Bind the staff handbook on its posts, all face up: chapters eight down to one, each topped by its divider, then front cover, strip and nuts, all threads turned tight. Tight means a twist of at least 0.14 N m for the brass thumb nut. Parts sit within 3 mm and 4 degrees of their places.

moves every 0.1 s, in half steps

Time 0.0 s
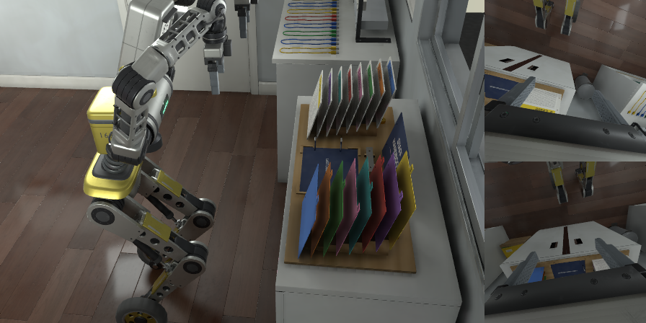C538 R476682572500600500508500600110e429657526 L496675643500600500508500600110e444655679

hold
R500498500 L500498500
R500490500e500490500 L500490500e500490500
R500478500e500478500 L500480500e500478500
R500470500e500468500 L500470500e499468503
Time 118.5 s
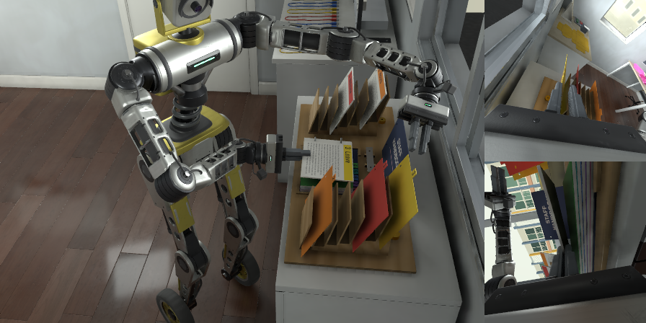C538 R541740558600506496494600493003e449714503 L598695499471547417407466513014e567671600

L487544501503500527500
L486544502502500519500
L484538503502500510500
L484536503
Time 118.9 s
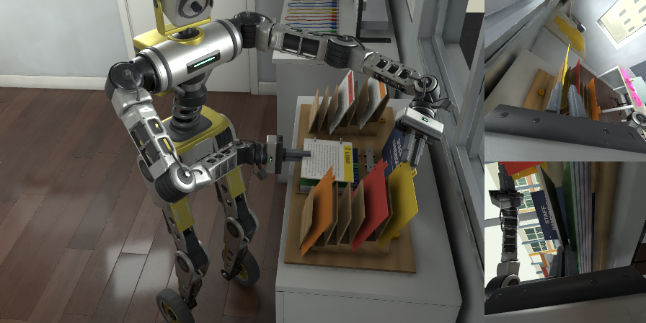C538 R541740558600506496493600493003e449714503 L594704499465545418412454512014e566677599

L484532503
R500500500 L490520502
hold
hold
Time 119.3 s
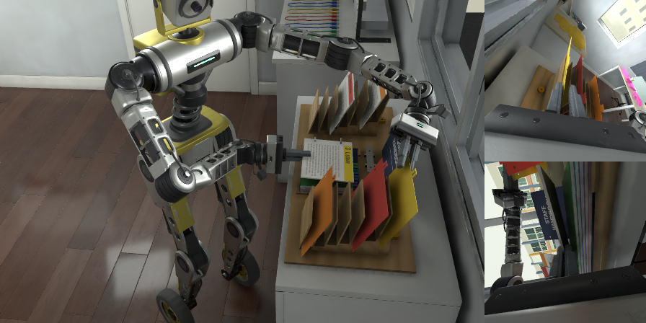C538 R541740558600506496494600493003e449714503 L593707499465545418412454512014e567679601

R500500500500500500510 L500498500500500500486
hold
L500500500
hold
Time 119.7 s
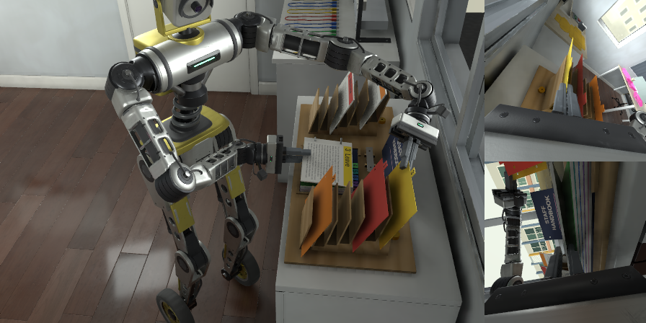C538 R542740558600506496493600493013e449714503 L593707499466545418412454512001e567679601

R497500499 L498496501500500500500
R487498486 L503476501499500492500e507480510
R476498471 L507450506497500484500
R469498459 L512426512497500477500
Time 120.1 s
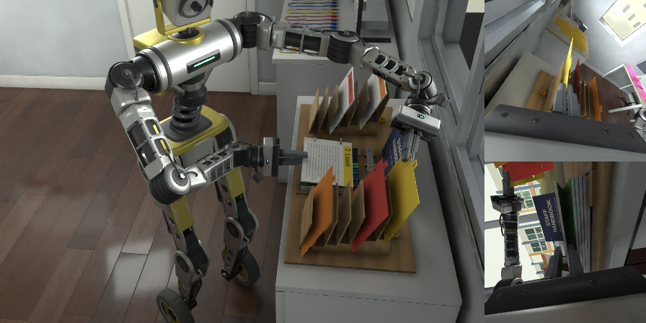C538 R538740554600506496493600493013e446713500 L594700500470547417408463513001e568675604

R465496456500500500517e464480463 L518412521496500476500
R465484461e467476464 L524408535496500482500
R471470469499500498500e469476470 L527414551498500490500
R480450474499502494500e475474474 L529418561
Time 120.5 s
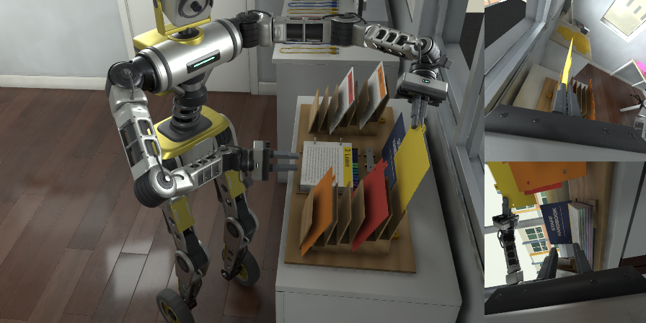C538 R531735546600505496494600493030e438709493 L599680509476548416404474513001e571666612

R490432478501502487500e484476479 L531420565
R505430472499504478500e489484485 L528424564501502502500
R515434465499506472500e494490492 L523434562502502504500
R520438461499506468500e498494496 L506460558501502513500
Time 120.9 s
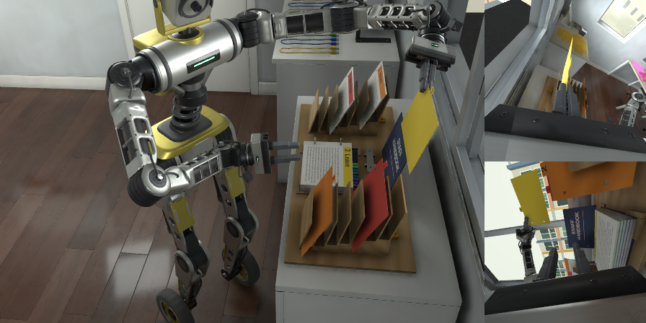C538 R532721540599491493508599492030e435704489 L604666522474548416405473514001e571659619

R518440461500506465500e501496497 L490490557503502523500
R518440461499506468500 L474518551507504530500
R518442466500504470500 L465534548506504534500
R512456473500504476500 L460542548507504536500
